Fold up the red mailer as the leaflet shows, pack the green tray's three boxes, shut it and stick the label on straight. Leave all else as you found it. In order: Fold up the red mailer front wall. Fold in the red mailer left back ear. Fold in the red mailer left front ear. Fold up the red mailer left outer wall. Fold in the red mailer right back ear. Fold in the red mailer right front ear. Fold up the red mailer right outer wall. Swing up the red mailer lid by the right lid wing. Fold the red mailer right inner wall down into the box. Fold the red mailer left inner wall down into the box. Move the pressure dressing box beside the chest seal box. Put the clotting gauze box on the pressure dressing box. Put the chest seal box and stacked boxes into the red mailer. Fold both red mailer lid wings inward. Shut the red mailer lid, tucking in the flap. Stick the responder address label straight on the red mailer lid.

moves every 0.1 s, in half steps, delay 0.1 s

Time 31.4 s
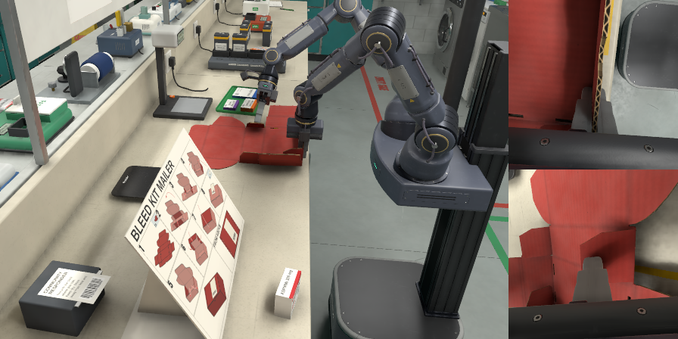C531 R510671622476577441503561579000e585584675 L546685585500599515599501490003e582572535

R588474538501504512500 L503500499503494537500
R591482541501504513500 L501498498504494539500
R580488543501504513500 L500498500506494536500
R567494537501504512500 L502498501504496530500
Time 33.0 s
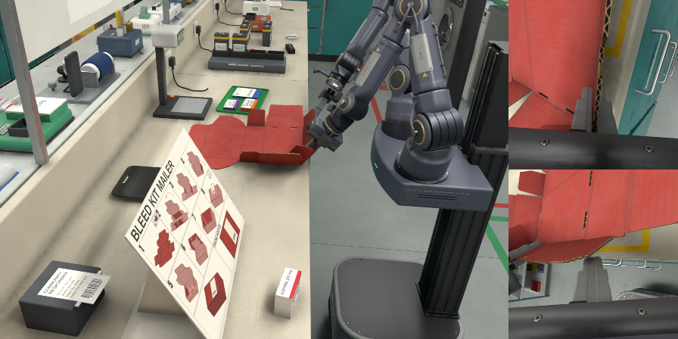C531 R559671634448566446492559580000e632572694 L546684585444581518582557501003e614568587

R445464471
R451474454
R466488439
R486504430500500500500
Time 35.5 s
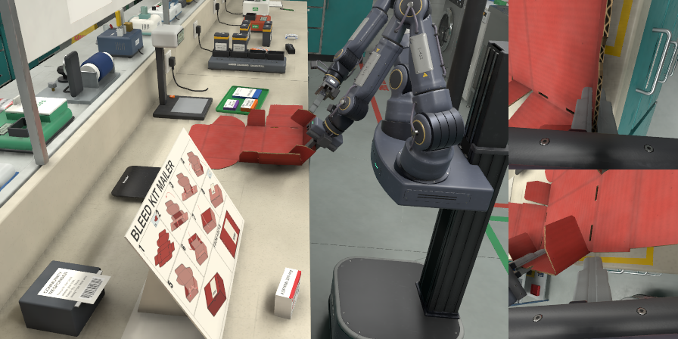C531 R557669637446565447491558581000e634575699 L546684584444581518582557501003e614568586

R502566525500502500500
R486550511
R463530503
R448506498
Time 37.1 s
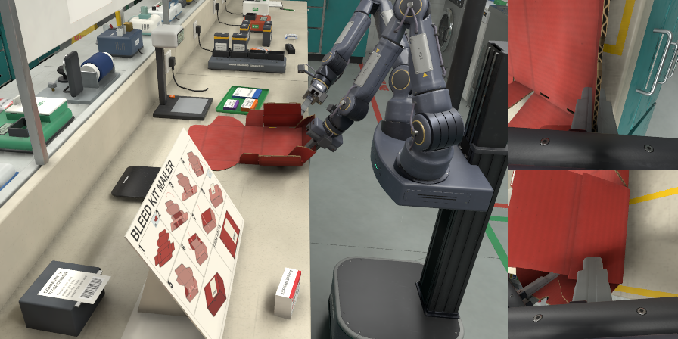C531 R543668621446565447492558581000e615580698 L546684584444581519582557503003e614568586

R485488553490494493500
R481490566486496487500e509468460 L502498501
R472492582480500480500
R465498587473512468500
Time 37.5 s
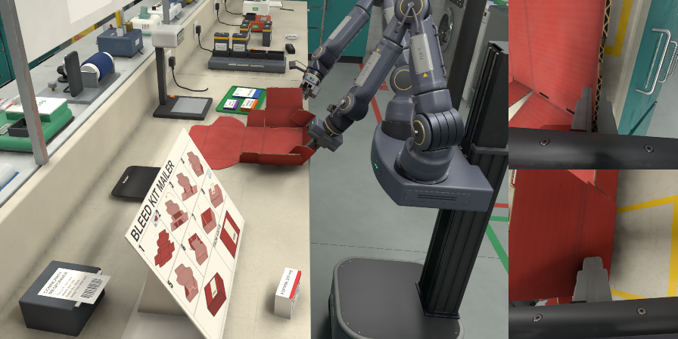C531 R539666633453564439494566574000e617572689 L546684584444581518582557501003e614568586

R456500579465526456500
R449502569462534448500 L503502499499502488500
R446504561462536448500 L504506500497506472500
R444504547466534454540 L503506499498506466500
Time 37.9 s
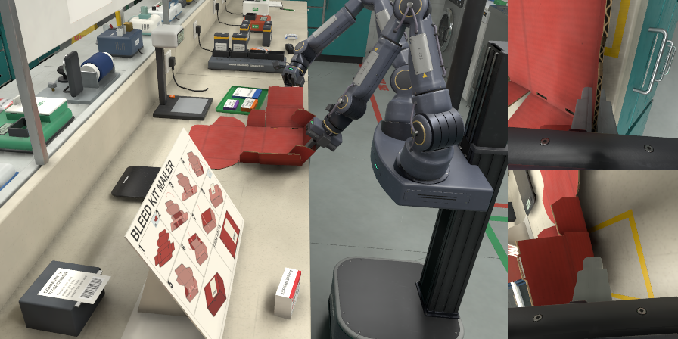C531 R528666650461561431531579553000e610576690 L546685585449584518586552499003e613567583

R446506526473530462540 L497500497500504471500
R451506517479530469540 L497494497499504478500
R445506515480532467540 L499494497500504476500e440520385
R430508514476538461537 L504500500499504469500
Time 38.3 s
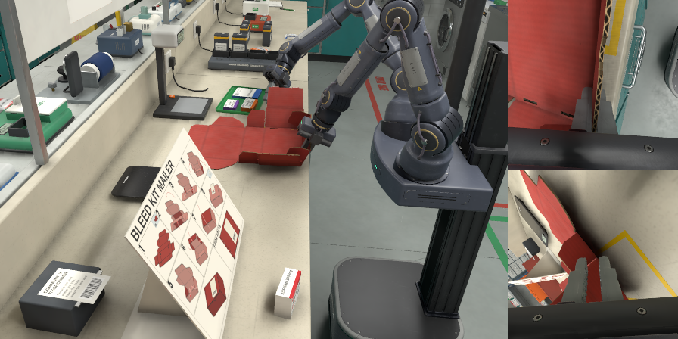C531 R516668656462559428562574527020e600583691 L545685584467593517594534495003e596563549

R416514510471544452500 L504502502498506462500
R425516501469548447500 L504502500497506457500
R446512493469548447500 L504500500498506462500
R466510489468548444500 L506500501500504476500
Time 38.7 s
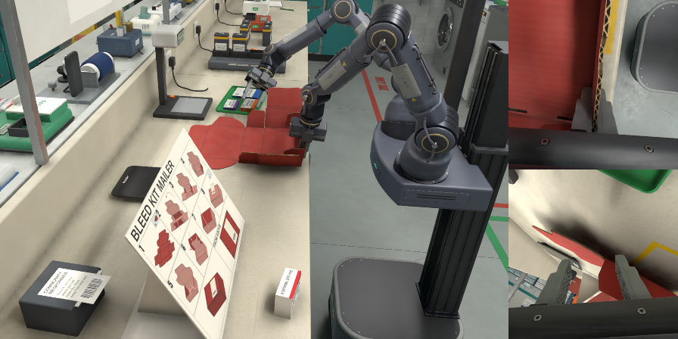C531 R500671658460558429588547490050e588591687 L545685584495599516599507491003e585570534

R478508486469546447500
R481508483469546447500
R482508481469546447500
R482510481468546444500
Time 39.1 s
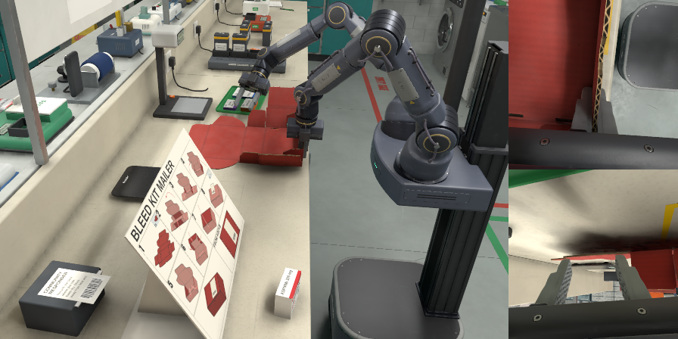C531 R495673655460558429588503453050e582594683 L546685585501599516599501490003e581573532

R483510479468546444500 L503498499501500498500
R483510479468546444500
R482508481469546447500
R483510479468546444500
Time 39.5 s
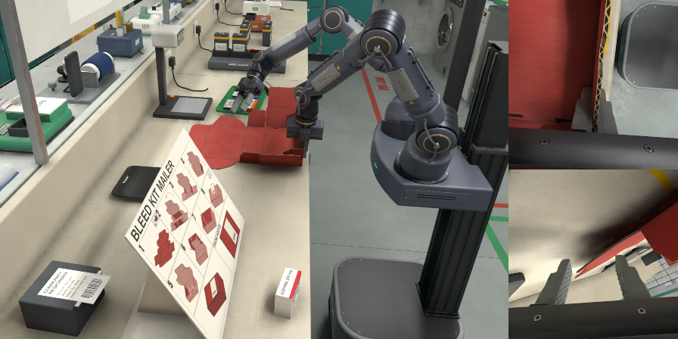C531 R491676651460558429560458432050e577596678 L546685585502599516599500490003e581573532

R484508482470542449500
R492504488481526469500
hold
hold
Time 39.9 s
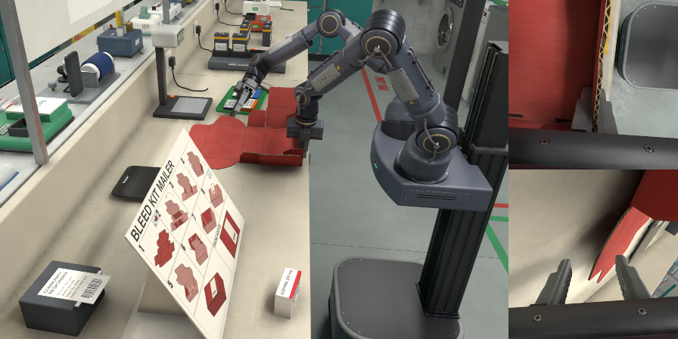C531 R488677648460557429527433431050e574598674 L546685585502599516599500490003e581573532

R502498501502500501500
hold
hold
R503500499500500500500 L502500501
hold
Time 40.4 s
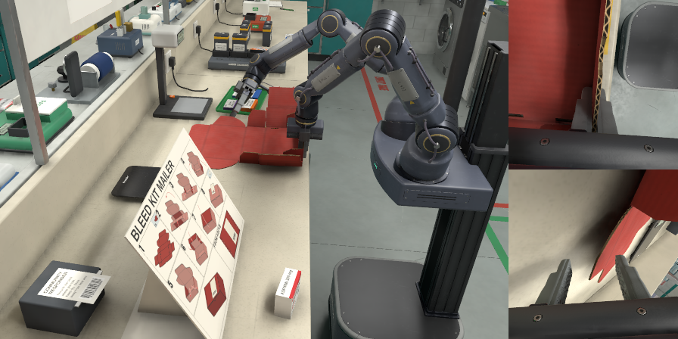C531 R488677648460558429527433430050e574598674 L546685585501599516599500490003e581573532

hold
R501498498 L503500499
hold
R501498492
R500504471
R497510448
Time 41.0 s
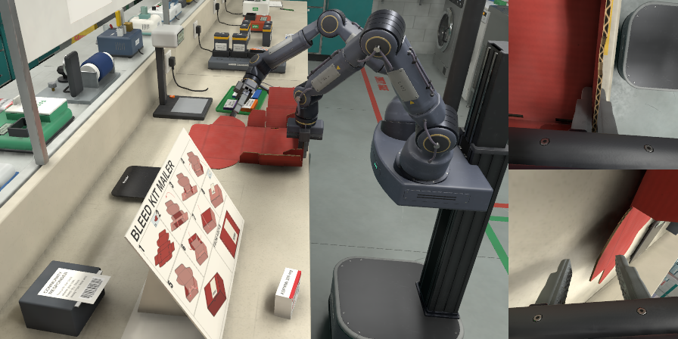C531 R488677647460558429527433430050e574598674 L546685585501599516599500490003e581573532

R497512435
R496510437
R496508437
R494504436
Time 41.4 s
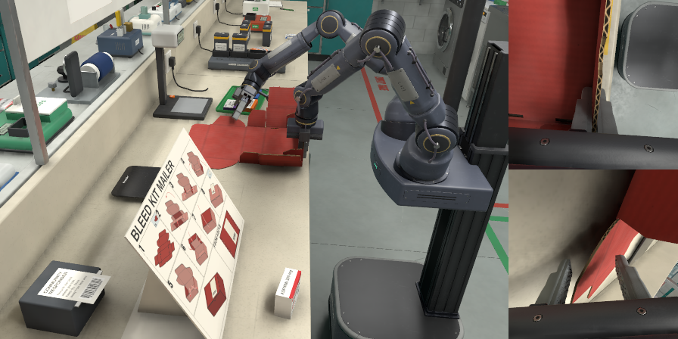C531 R487680635460558429527433430050e572598669 L546685585501599516599500490003e581573532

R494502436
R497500439501498503500
R503490460508490512500
R510480483512482521500 L504500502
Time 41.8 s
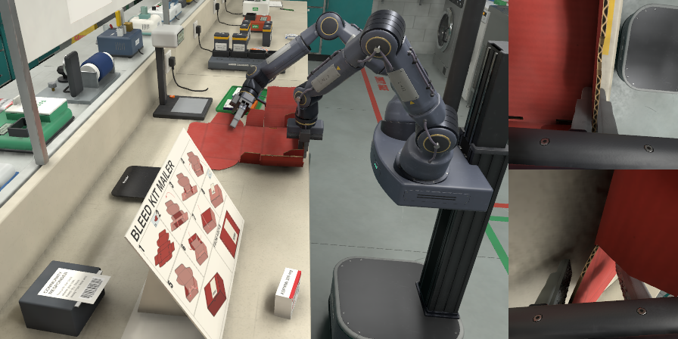C531 R485681622460558429527434430051e571598664 L546685585502599516600500492003e581573532

R516474494514478526500 L504504502493504501500
R517472497515476524500 L504508502487504501500
R521466498516472523500 L504510502483504499500
R523462497515470520500 L505512498481504498500
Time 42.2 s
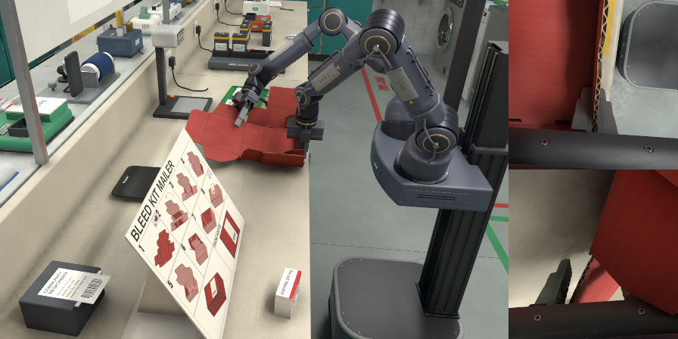C531 R488677620461558429548447430051e573594664 L546686585500599514600501491003e581573534

R527460499513470519500 L503514499481504498500
R530462501513470519500 L503512499483504499500
R532464501513468519500
R533466500512468517500
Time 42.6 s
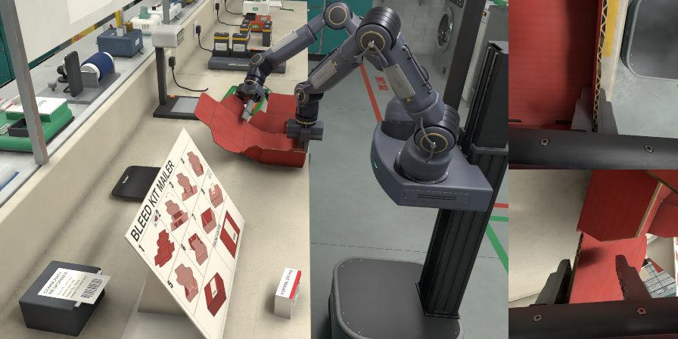C531 R493669620468560427569463438051e577589665 L545688585498600503600502492003e580573541

R537464497511468518500
R543466497510466518500
R547468497508466517500 L507506499494506495500
R552468497509464515500e521478498
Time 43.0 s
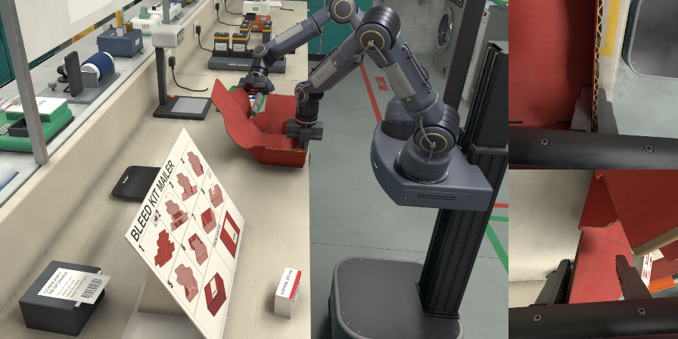C531 R500663621476562425586478454051e581585666 L545688585498600503600502492004e580572541

R558470498509464515500e523476497
R565476497506464516500 L505508502
R573482494505464518500
R569488492506468520460
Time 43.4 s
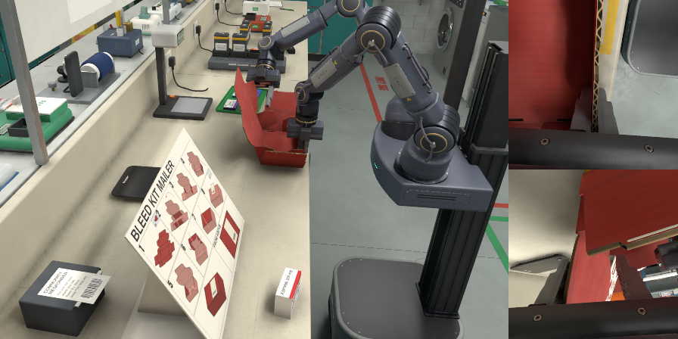C531 R511657621486564424596491475052e587579668 L545688584498600502600502492004e580572541

R541494492506480525460
R508496493504490526460
R496498494504496515500
hold
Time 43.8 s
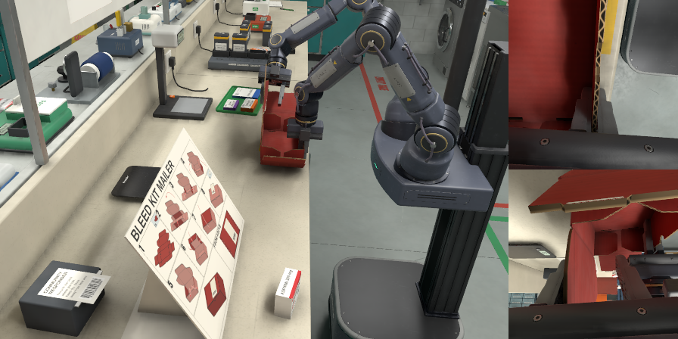C531 R519655621485564424599510489051e594575670 L546688584499600501600501491003e580573541

R503500493500498500460
hold
hold
hold
